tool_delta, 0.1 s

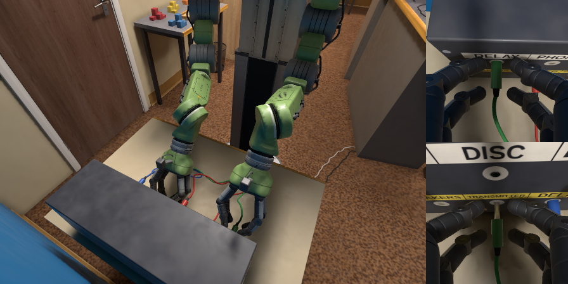R -143 588 329, -31 77 -56, -88 0 48, 23, tips 18 -20 146, 18 19 147, -18 20 146, -18 -20 146. L 45 520 224, -31 77 -56, -88 0 48, 23, tips 18 20 147, 18 -19 147, -18 -20 147, -18 20 147. Base. Camera 662, -1 73 68, 100 2 0

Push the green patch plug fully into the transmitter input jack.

R503500480500500500503t500500500i500502500m500501500r500499500 L502501480500500500503t500501500i500499500m500499500r500501500 B500500500
